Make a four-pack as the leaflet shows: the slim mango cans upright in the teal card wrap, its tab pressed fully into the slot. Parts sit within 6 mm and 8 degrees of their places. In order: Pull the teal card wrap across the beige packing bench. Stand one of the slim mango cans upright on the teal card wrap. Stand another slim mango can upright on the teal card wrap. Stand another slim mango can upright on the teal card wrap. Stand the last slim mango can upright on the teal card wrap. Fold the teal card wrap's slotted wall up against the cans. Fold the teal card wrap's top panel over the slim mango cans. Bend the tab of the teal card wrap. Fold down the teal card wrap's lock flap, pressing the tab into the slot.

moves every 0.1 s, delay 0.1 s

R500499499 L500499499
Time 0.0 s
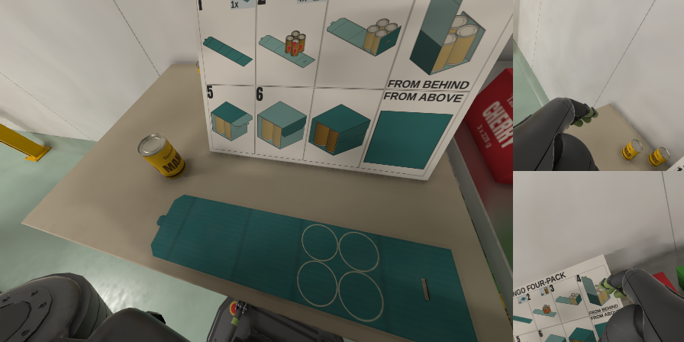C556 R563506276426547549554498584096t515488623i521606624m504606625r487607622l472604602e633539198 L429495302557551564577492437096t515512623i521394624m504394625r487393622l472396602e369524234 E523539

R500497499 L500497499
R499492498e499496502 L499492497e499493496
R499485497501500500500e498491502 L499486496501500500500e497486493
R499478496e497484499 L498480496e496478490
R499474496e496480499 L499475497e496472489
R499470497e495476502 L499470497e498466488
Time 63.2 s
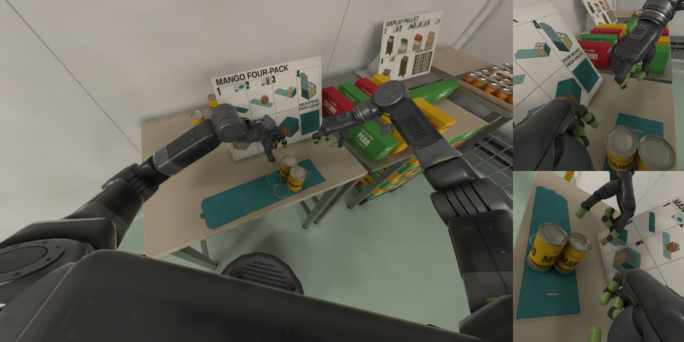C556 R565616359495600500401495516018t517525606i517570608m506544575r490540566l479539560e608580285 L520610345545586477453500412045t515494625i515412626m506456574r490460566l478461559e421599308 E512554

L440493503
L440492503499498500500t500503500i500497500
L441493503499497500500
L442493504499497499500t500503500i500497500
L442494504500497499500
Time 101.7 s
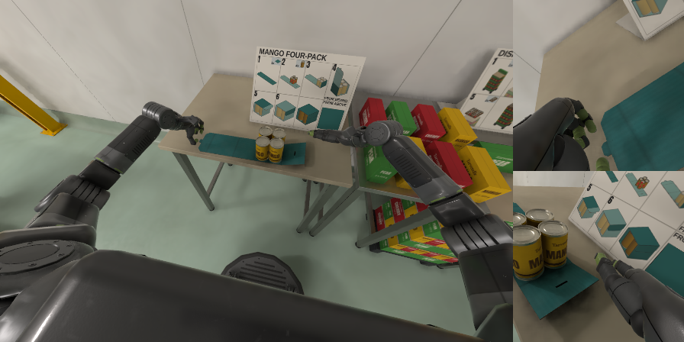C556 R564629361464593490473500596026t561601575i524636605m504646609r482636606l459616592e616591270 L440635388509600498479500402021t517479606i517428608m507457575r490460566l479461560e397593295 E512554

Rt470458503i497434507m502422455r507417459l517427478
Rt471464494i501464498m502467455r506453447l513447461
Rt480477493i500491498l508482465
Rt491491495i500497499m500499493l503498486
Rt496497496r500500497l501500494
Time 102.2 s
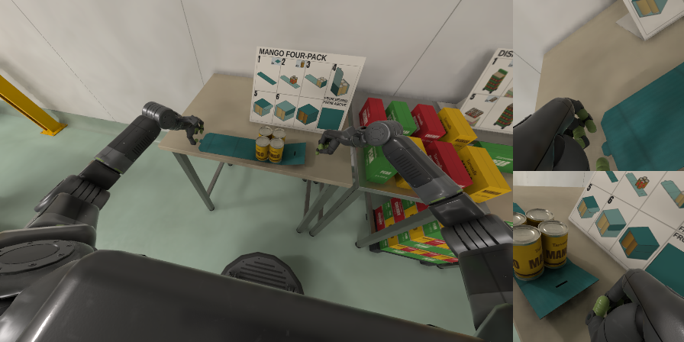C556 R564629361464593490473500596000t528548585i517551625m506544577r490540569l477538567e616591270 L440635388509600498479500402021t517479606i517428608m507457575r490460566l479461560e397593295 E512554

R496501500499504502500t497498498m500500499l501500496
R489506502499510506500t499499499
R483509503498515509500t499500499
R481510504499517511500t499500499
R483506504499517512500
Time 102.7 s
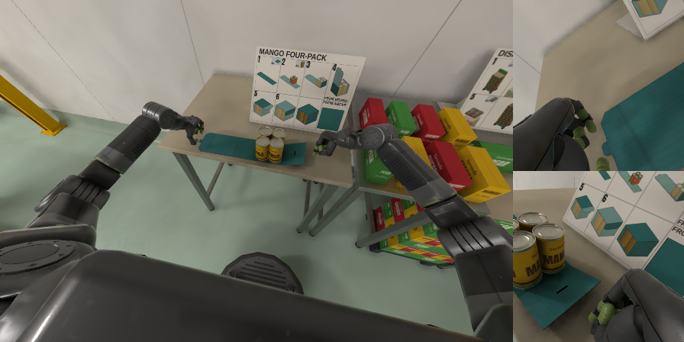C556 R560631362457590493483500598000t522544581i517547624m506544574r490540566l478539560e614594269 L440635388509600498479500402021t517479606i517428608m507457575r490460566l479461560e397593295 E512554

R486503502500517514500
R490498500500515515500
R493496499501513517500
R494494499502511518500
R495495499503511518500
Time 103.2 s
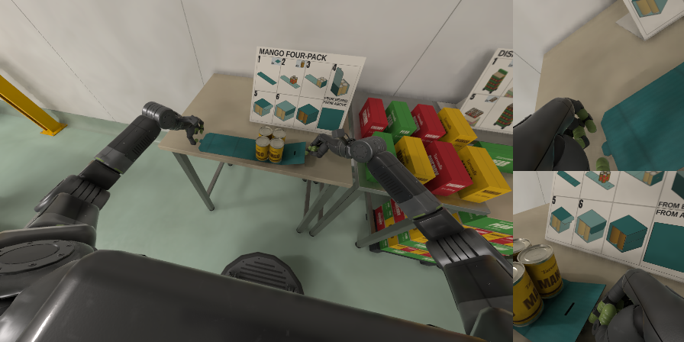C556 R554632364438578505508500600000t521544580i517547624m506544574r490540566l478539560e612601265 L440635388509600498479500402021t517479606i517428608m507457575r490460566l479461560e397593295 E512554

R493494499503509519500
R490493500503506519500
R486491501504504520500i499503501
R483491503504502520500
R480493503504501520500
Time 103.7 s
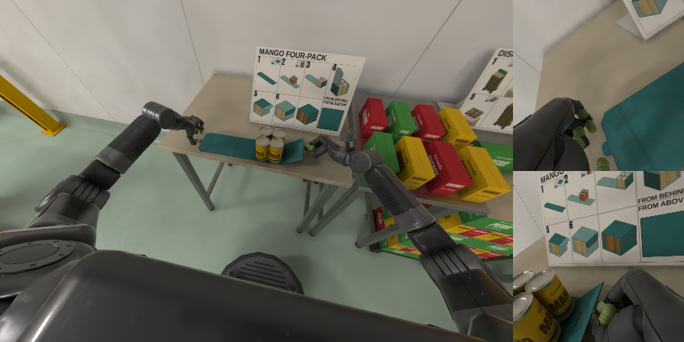C556 R549628365419556517521500598000t521544580i517547624m506544574r490540566l478539560e609607259 L440635388509600498479500402021t517479606i517428608m507457575r490460566l479461560e397593295 E512554

R479495504504500518500
R479499503504500516500
R481500503503500513500
R483501502503500511500
R485501502502500509500
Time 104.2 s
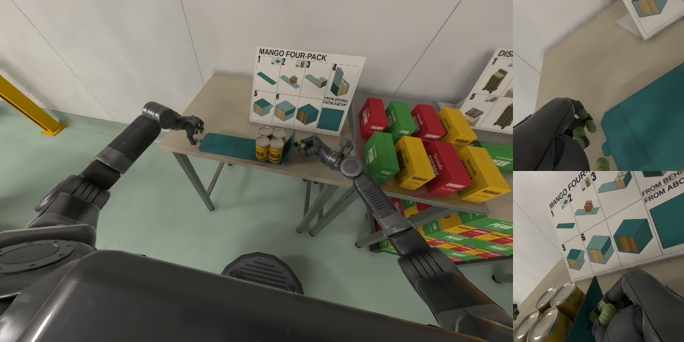C556 R539626367407530520521500598000t521544580i517549625m506544574r490540566l478539560e600614258 L441635388509600498479500402021t517479606i517428608m507457575r490460566l479461560e397593295 E512554

R488502501502500507500e486508501
Ri500499500e493503501
hold
hold
R499499499
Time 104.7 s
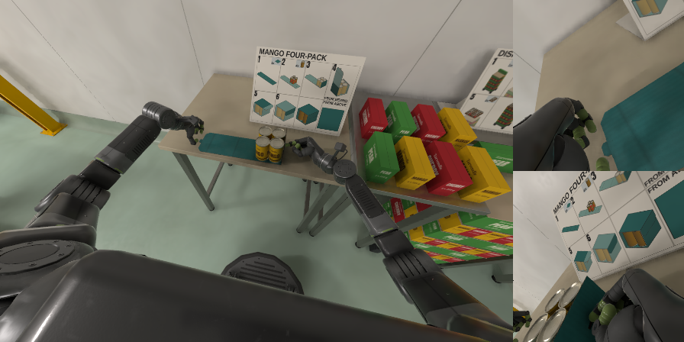C556 R535626368404521521522500598000t521544580i517549625m506544574r490540566l478539560e595617259 L440635389509600498479500402021t517479606i517428608m507457575r490460566l479461560e397593295 E512554

L500500499
Ri500499500 L500507500
L500514501
L501516500
L501511499
L501505499
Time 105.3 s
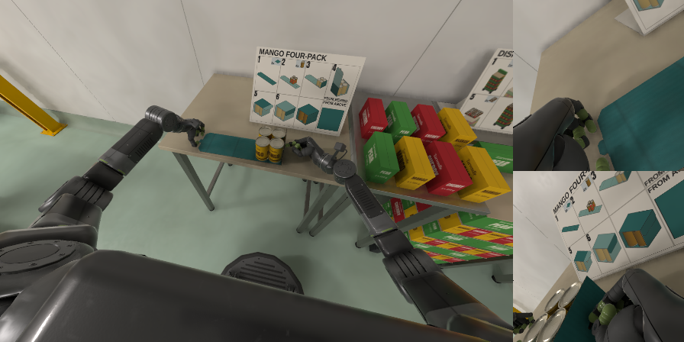C556 R535626368405521521522500598000t521544580i517547624m506544574r490540566l478539560e595617259 L440640389509600498479500402021t517479606i517428608m507457575r490460566l479461560e398594295 E512554

R500499498500500500500 L500501499
hold
R500499499
Lt501495500i501505500
Lt501489500i501511500
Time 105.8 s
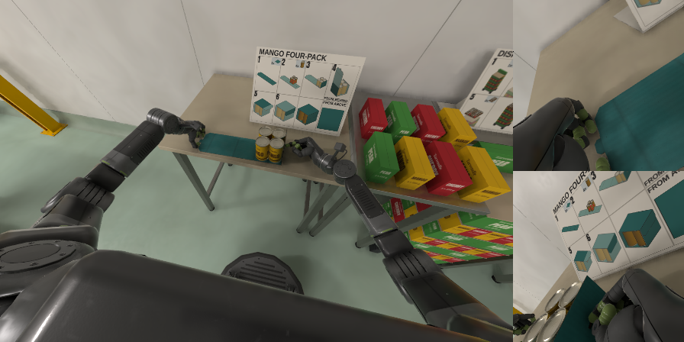C556 R535626368405521521522500598000t521544580i517547624m506544574r490540566l478539560e595617259 L440641389509600498479500402021t517479606i517428607m507457575r490460566l479461560e399595295 E512554

Ri500502500 L500497499t501489500i501511500
L501493498t500492500i500504500
L501488498t500500501i501504501
L502483498501500501500t499506499i500501499m500500499r500500499l500500499
L503478498501500502500t500505499i501503498m500500497r500500497l501500497
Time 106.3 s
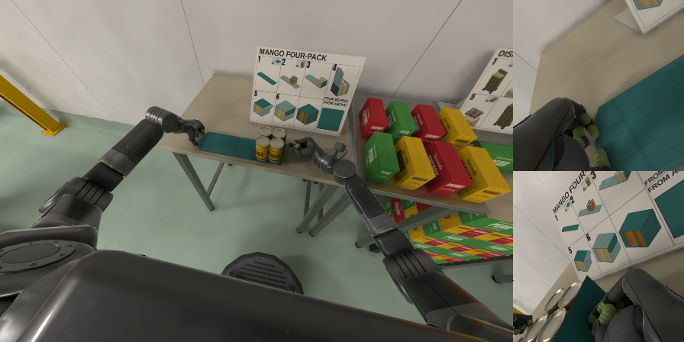C556 R535626368405521521522500598000t521544580i518546624m506544574r490540566l478539560e595617259 L441639389509600498479500402006t517469607i518438608m507457575r490460566l479461560e398594295 E512554

L505473498501500504500i500502498
Ri499504501 L507468498501500505500t501497499i501505499m500500497r500500497l501499497
L508466498501500506500m500500497r500500497l500500498
R500499499 L510465497501500506500m500500497r500500497l500500498
Ri499505501 L513465496502500508500t500499501i499498501m500500504r500500504l500501504
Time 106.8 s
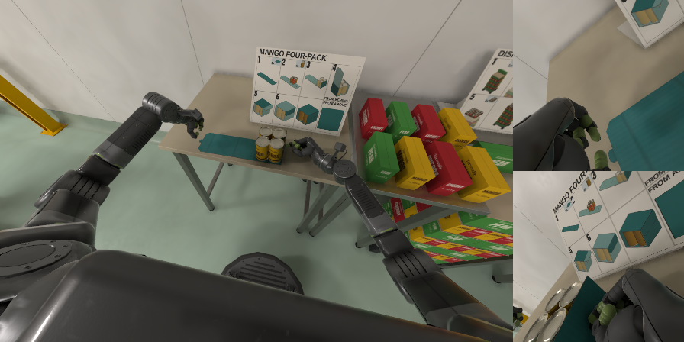C556 R535626368405521521522500598000t521544580i518546624m506544574r490540566l478539560e595617259 L443626388502600500479500402005t518470605i519443606m507457570r490460562l479461556e398591297 E512554

L517465495502500509500t500496502i499498502
L519466495502500511500t500496501
Ri499506502 L521467495502500511500t500498500
L524468494502501511500t500498498i500503498m500500499r500500499l500499499
L526470494502500510500t500499500i500500499m499500500r500500501l500499500
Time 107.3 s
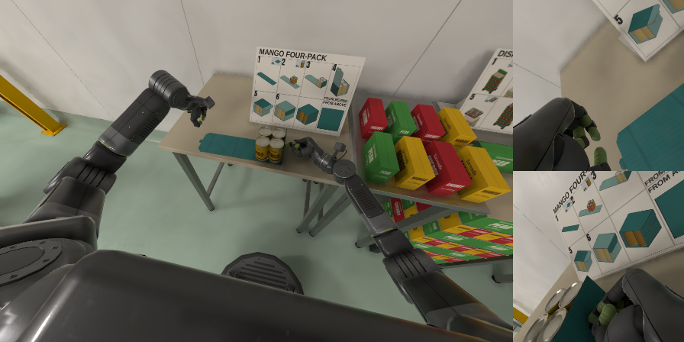C556 R535626368405521521522500598000t521544580i517547624m506544574r490540566l478539560e595617259 L450611387486599503479500402002t518466606i518441608m507457574r490460566l479461560e402587304 E512554

L527473493502500509500t500499500i500499500r500500501
L527477493502500508500t500499501r500500501l500500501
L526480493501500506500
L520485494501500504500t500506501i499494500
L511491497t499512500i498488500
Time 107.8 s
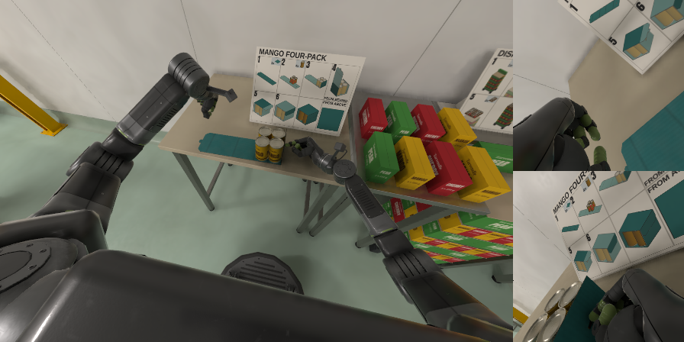C556 R535626368404521521522500598000t521544580i517549625m506544574r490540566l478539560e595617259 L462599384474596506479500402003t518466607i518440608m506457574r490460567l478461560e412584314 E512554

Ri500502500 Lt499512500i498488500
Lt499508500
hold
Ri499500500 Lt500501500i500499500
Ri500499500 L491504501499500496500
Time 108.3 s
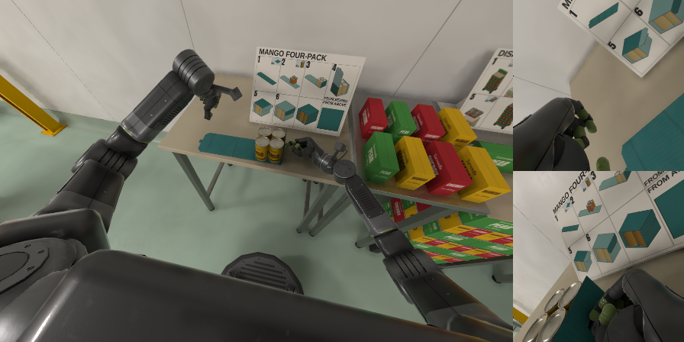C556 R535626368405521521522500598000t521544580i517550625m506544574r490540566l478539560e595617259 L463599384473596506479500402021t517478607i517428608m506457574r490460567l478461560e413583314 E512554

L475513504497500489500e476503484
Ri500499500 L461522507496500483500
Ri500499500 L456526508496500480500
Ri500499500 L461527508496500480500
L465528507496500480500
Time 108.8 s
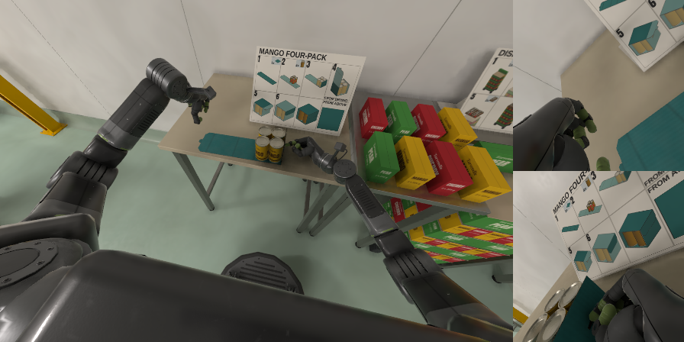C556 R535626368405521521522500598000t521544580i517549625m506544574r490540566l478539560e595617259 L449608387497600500479500402021t517478607i517428608m506457574r490460567l478461560e401586304 E512554

Ri500498499 L469530506496500480500
L472532505496500480500
L476533505496500480500
Ri500501500 L477534504496500480500
Ri499502501 L483527503497499484500
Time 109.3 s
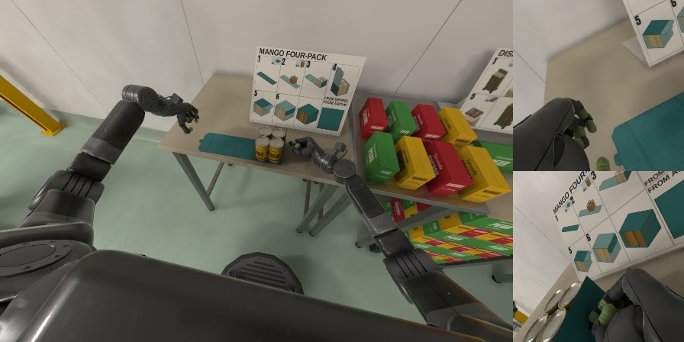C556 R535626368405521521522500598000t521544580i517548624m506544574r490540566l478539560e595617259 L439622389526596494478499402021t517478607i517428608m506457574r490460567l478461560e396589297 E512554

L490515501499499491500
hold
Ri500498499
hold
hold
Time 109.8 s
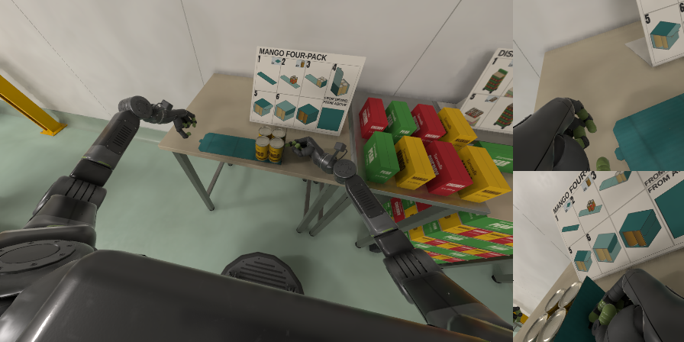C556 R535626368405521521522500598000t521544580i517547624m506544574r490540566l478539560e595617259 L435628390537593492479500402021t517478607i517428608m506457574r490460567l478461560e396593294 E512554

Ri500501500
L501498498
Ri499502501
Ri499503501
Ri500502501
Ri500500499
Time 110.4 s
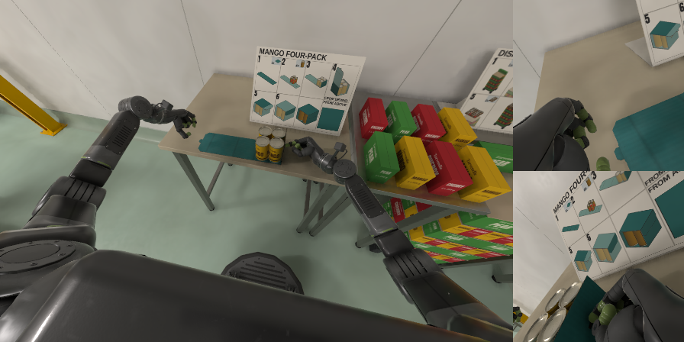C556 R535626368405521521522500598000t521544580i517547624m506544574r490540566l478539560e595617259 L435628390537593492479500402021t517478607i517428608m506457574r490460567l478461560e396592294 E512554

hold
L502500498500500501500
L506508497501500507500
L511517496503500514500i500501500
L514523495504500518500
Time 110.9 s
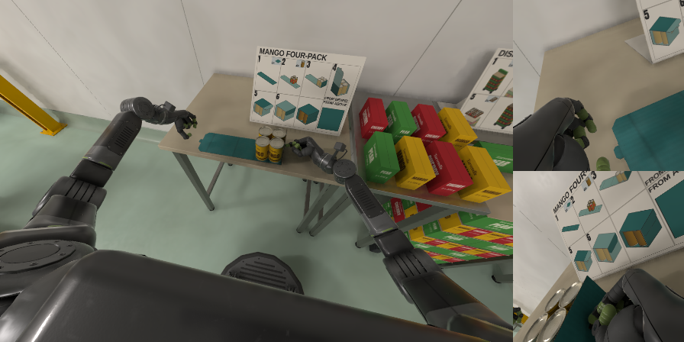C556 R535626368405521521522500598000t521543580i518545623m506544574r490540566l478539560e595617259 L436630390532594493479500402021t517478607i517428608m506457574r490460567l478461560e397593294 E512554

L514523495504500519500
Rt500501500 L511519496503500515500
Ri499503501 L509514497503500510500
L505510498
L502508499
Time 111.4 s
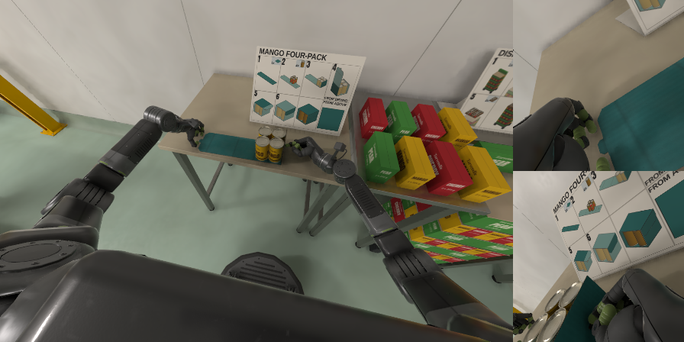C556 R535626368405521521522500598000t521544580i518545624m506544574r490540566l478539560e595617259 L440639389509600498479500402021t517478607i517429608m506457574r490460567l478461560e399595294 E512554

Ri499504501 L500504499
hold
Ri499504501 Lt500499500
Ri499505501 Lt501495500i501506500
Lt500489500i501511500
Lt500489500i501511500
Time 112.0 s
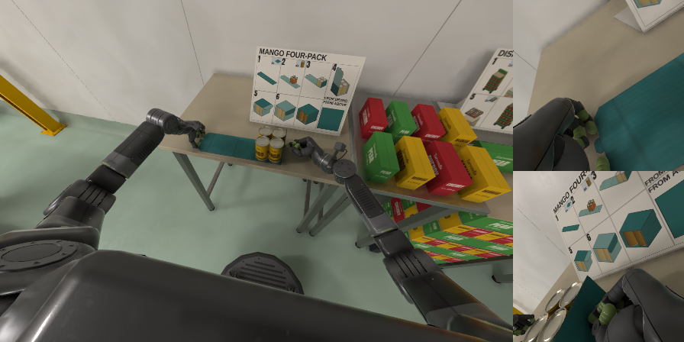C556 R535626368405521521522500598000t521544580i517546624m506544574r490540566l478539560e595617259 L441641389509600498479500402017t517476606i517432608m506457574r490460567l478461560e399596294 E512554

Ri499506502 Lt500491500i500505500
Li501504500
Lt500505500i500502499r500500499
Lt500504498i501505497m501499498r500500497l501500498
Lm501500497
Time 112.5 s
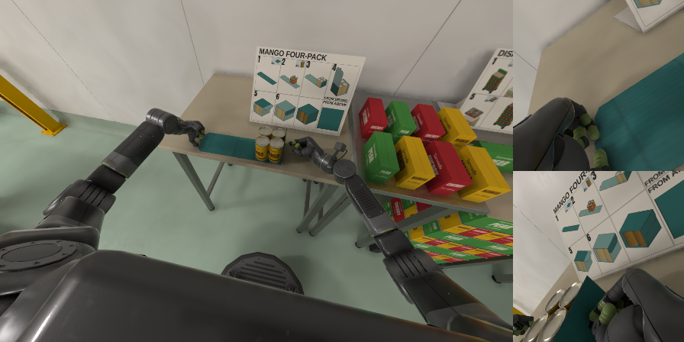C556 R535626368405521521522500598000t521544580i517550625m506544574r490540566l478539560e595617259 L440641389509600499479500402007t517470606i518439608m506457574r490460566l478461560e399596294 E512554

Lt500499500i501506499m500500497r500500497l501500497
Ri500501500 Lm500500497r500500497
Lm500500497r500500497l500500498
Li501504498m500500497r500500497l500500498
Ri499504501 Lm500500497r500500497l500500498
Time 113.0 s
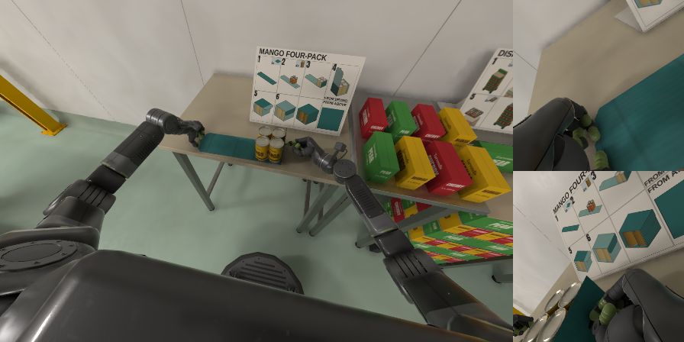C556 R535626368405521521522500598000t521544580i517551625m506544574r490540566l478539560e595617259 L440641389509600499479501402007t517471606i518441608m507457569r490460561l479461556e399596294 E512554

Lm500500497l500499498
L501498498
L502495498t500499499m500499498r500499499l500499498
Ri499503501 L502492498
L502490499
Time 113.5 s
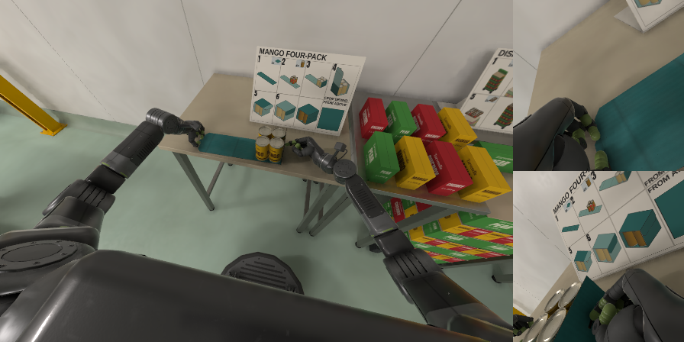C556 R535626368405521521522500598000t521544580i517551625m506544574r490540566l478539560e595617259 L440640388509600498479500402008t517471606i519441608m507456565r490459559l478459553e399596294 E512554

Ri500501500 L502490499r499499499
Ri500499500 L502491499
L502493499
Ri500498499
Ri501496498
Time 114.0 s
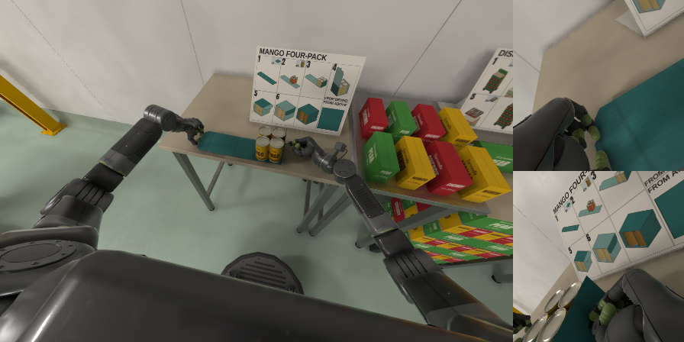C556 R535626368405521521522500598000t521544580i517550625m506544574r490540566l478539560e595617259 L440638388509600498479500402008t517471606i519441608m506456564r490458558l478459552e399595294 E512554

hold
Ri500501500
L503492498500500501500
Ri500497499 L505483498500500503500
Ri499500500 L507473498501501504500
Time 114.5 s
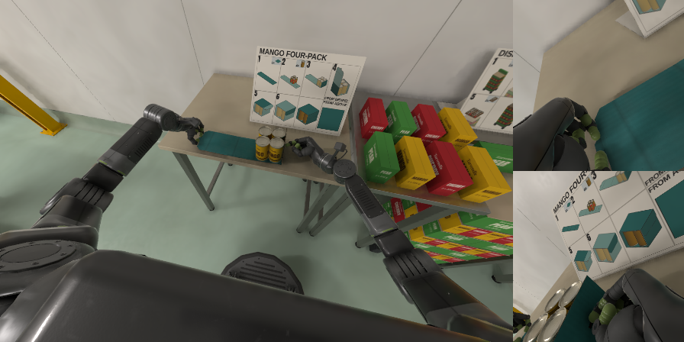C556 R535626368405521521522500598000t521544580i517547624m506544574r490540566l478539560e595617259 L441636388508600498479500402008t517471606i519441608m506456564r490458558l478459552e399595294 E512554

Ri501494498 L508470497501501505500
Ri500497499 L509469497501500505500
Ri501496499 L510470497501500506500
Ri501496498 L513469497502500507500
Ri501495498 L516469496502501508500
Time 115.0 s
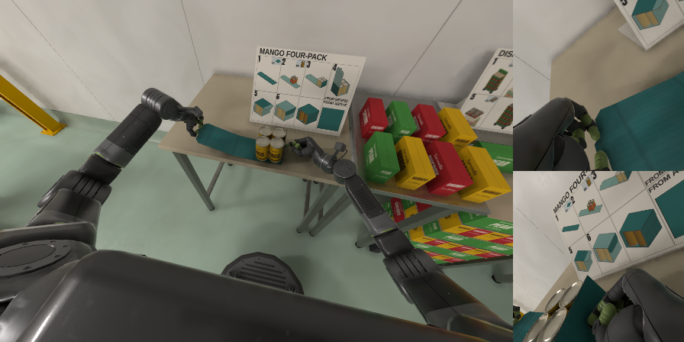C556 R535626368405521521522500598000t521544580i518543622m506544574r490540566l478539560e595617259 L443624388500600500479500402008t517471606i519441608m506456564r490458558l478459552e399591298 E512554

L518469495502500509500
L520469494502500510500
L521470494502500510500
L523471494502500510500
L524474494502500509500
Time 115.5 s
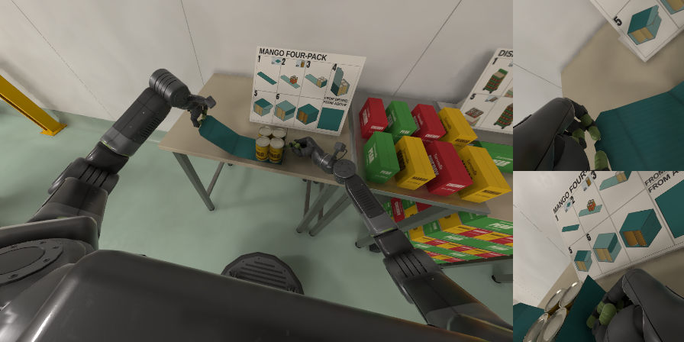C556 R535626368405521521522500598000t521544580i519539621m506544574r490540566l478539560e595617259 L451610386485599503479500402008t517471606i519441608m506456564r490458558l478459552e403588304 E512554

Ri499500500 L525475494502500508500
Ri499501500 L525478494502500507500
L525480494501500506500
Ri499502501 L520486495501500504500
Ri499503501 L512492496
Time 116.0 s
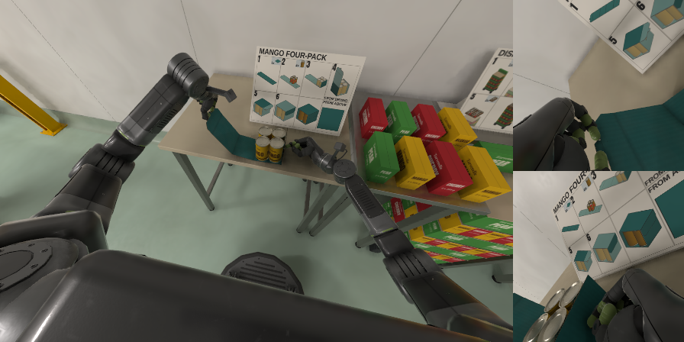C556 R535626368405521521522500598000t521544580i519540621m506544574r490540566l478539560e595617259 L461600384474596506479500402008t517471606i519441608m506456564r490458558l478459552e411585312 E512554

hold
hold
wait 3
Ri499500500
hold
Ri500499500
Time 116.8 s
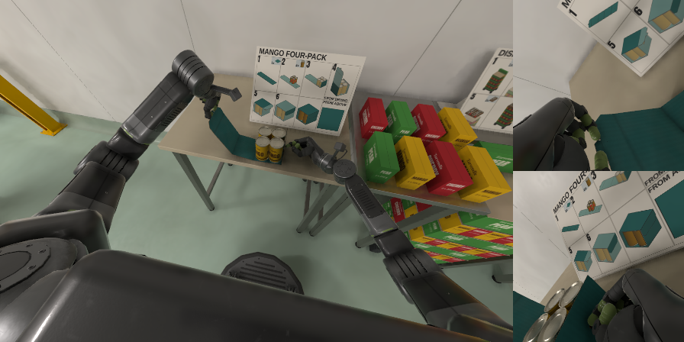C556 R535626368405521521522500598000t521544580i518542622m506544574r490540566l478539560e595617259 L463599383473596506479500402008t517471606i519441608m506456564r490458558l478459552e413585314 E512554

L500499499
Ri500499499
hold
Li500502499
Lt499500500i500501500
Ri500499500 Lt500501500i500499500
Lt500502500i500498500
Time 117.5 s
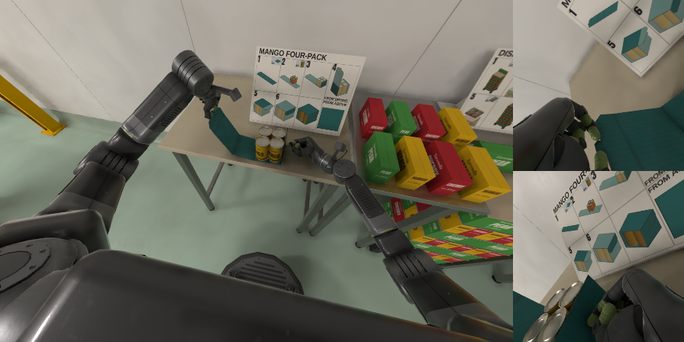C556 R535626368405521521522500598000t521544580i519540621m506544574r490540566l478539560e595617259 L463599383473596506479500402008t517471606i518441608m506456564r490458558l478459552e413585314 E512554

Ri500498500 Lt500504500i499494500m500500502r500500501l500500501
Ri500498499 Lt499509501i498488499m500501505r500502503
Lt500507501m500501507r501503504l501503503
Lt500503500m500500506r500501505l501503504
Ri500501500 Li500498500m500500504r500499504
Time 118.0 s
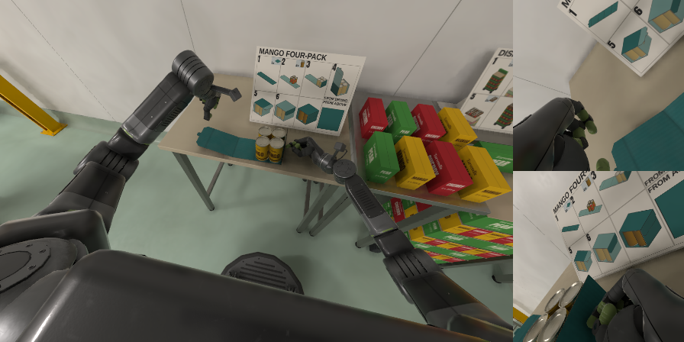C556 R535626368405521521522500598000t521544580i519538620m506544574r490540566l478539560e595617259 L463599383473596506479500402022t516480607i517428607m506457571r490461562l479462555e413585314 E512554

Lm500500503r500499503l500499504
L491503501499500496500r500500502e490499494
L475512505498500489500r500500502l500499501e476502484
L461521508496500483500l500500501
L457526508496500481500
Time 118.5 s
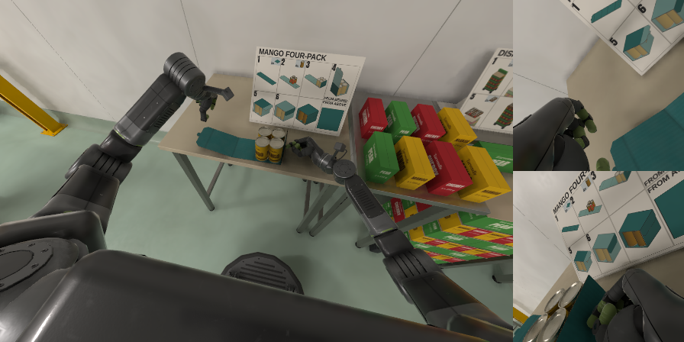C556 R534626368404521521522500598000t521544580i519539620m506544574r490540566l478539560e594617259 L458602385481598504479500402022t516479607i517428607m506457574r490460566l478461559e409585311 E512554

L461526508496500480500
L465528507496500480500
L469529506496500480500
Ri500499500 L473531505496500480500
L475532504496500480500
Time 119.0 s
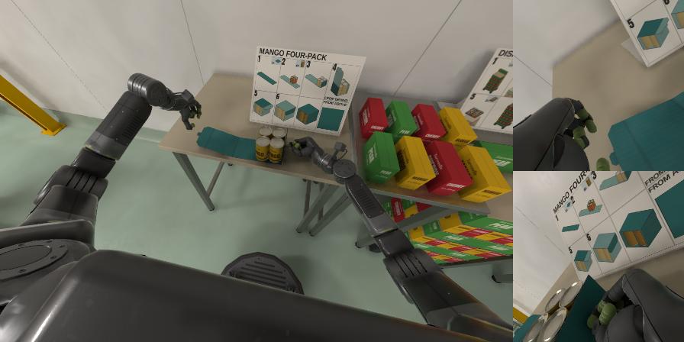C556 R535626368405521521522500598000t521544580i519539620m506544574r490540566l478539560e595617259 L441617388516599496478499402022t516479607i517428607m506457574r490460566l478461560e397589298 E512554

L478534504496500480500
L483527503497499484500
L491515501
hold
Ri499501500
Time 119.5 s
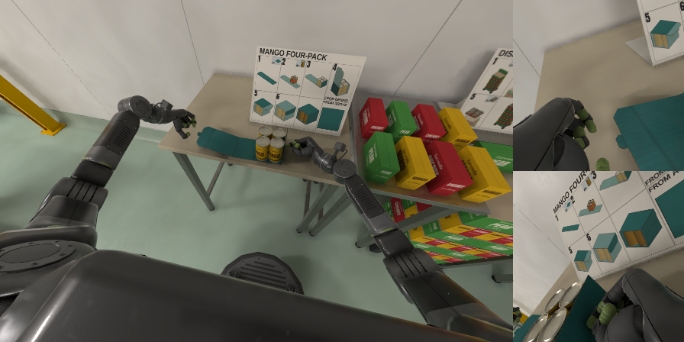C556 R535626368405521521522500598000t521544580i519538620m506544574r490540566l478539560e595617259 L435628390537593492479500402022t516479607i517428607m506457574r490460566l478461560e397593294 E512554

Ri499501501
Ri499501501
hold
hold
hold
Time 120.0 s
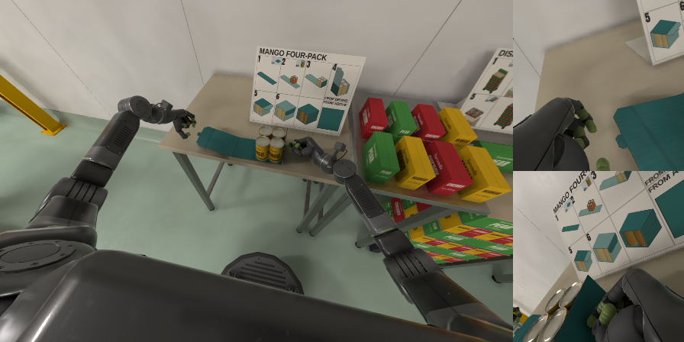C556 R535626368405521521522500598000t521544580i519540621m506544574r490540566l478539560e595617259 L435628390536593492479500402022t516479607i517428607m506457574r490460566l478461560e397593294 E512554

Ri499500500 L502498500
Ri499501500
L501499499
Ri499503501
L501501498500500498500t500499500
L505510497499500492500
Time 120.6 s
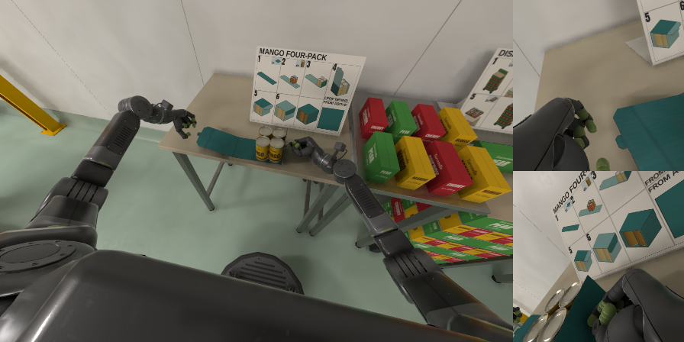C556 R535626368405521521522500598000t521544580i518541622m506544574r490540566l478539560e595617259 L435628390536593492479500402022t516479607i517428607m506457574r490460566l478461560e397593294 E512554

L510522495497499485500
L516524494496498480500
L519517494496497478500
L520507494496496478500
L518500494497495479500
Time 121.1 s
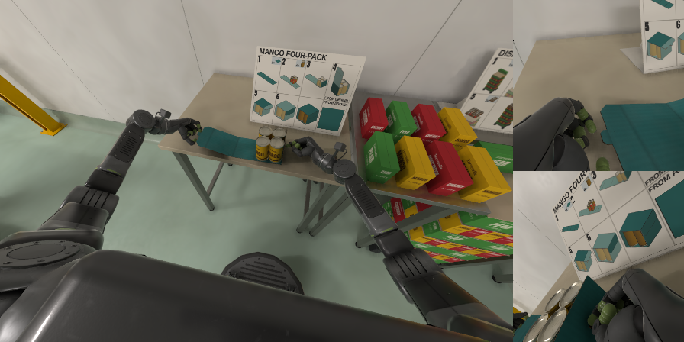C556 R535626368405521521522500598000t521544580i518542622m506544574r490540566l478539560e595617259 L442635388560579489482500402021t517478607i517428607m506457574r490460566l478461560e401600292 E512554

L515493495497494479500
Ri499500500 L513489496498493480500
L515487496498493481500t500497499i500503499r500500499l501500499
L518487495498493482500t500498500i500502500r500499500l501500500
L526487493499495486500t500497499i500502499
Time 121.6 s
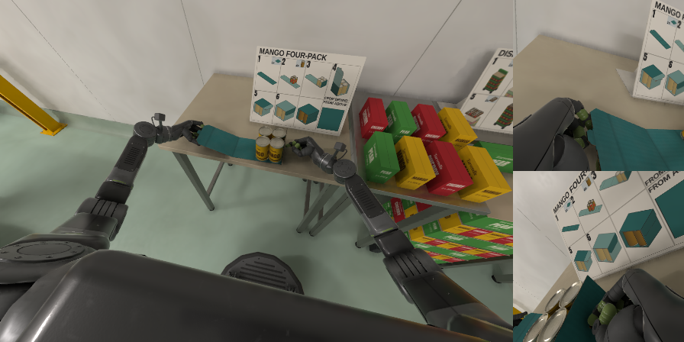C556 R535626368405521521522500598000t521544580i518542622m506544574r490540566l478539560e595617259 L450631386583556493492500400019t517477606i517429607m506457574r490460566l479461559e405607288 E512554

L532488492499496490500t501493498i501506498m500500497r500500498l500499498
L538491491t500501500i500501500m499500500r500501500l500499500
L539496491500499499500t500497500i500504500m500500499r500500499l500500499
L541500491t500503502i499497502m500500502r500500501l500500501
L541501491500500502500t500502501
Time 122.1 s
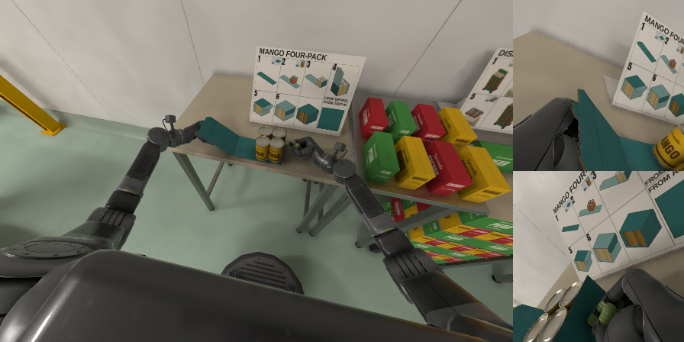C556 R535626368405521521522500598000t521544580i518542622m506544574r490540566l478539560e595617259 L465628383589546497497500400013t517473606i517433606m506457573r490460565l479461559e408612284 E512554

L541497491r500500501l500500501
L539491491501501503500i500499500e504499504
L537482491501503505500e502495509
L533475492501504508500t501501500
L533471492501506510500
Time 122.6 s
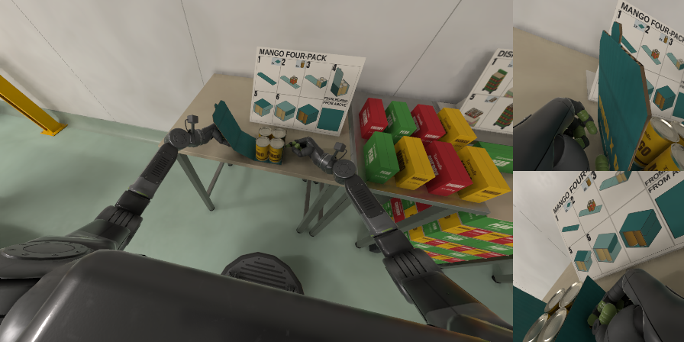C556 R535626368405521521522500598000t521544580i518542622m506544574r490540566l478539560e595617259 L483625380586550495494500400017t516476606i517430608m506457574r490460566l478461559e411614285 E512554

Ri500499499 L535472492501507511500
L536474492501508513500
L538476492502508514500
L537481491503507516500
L535486491503505517500
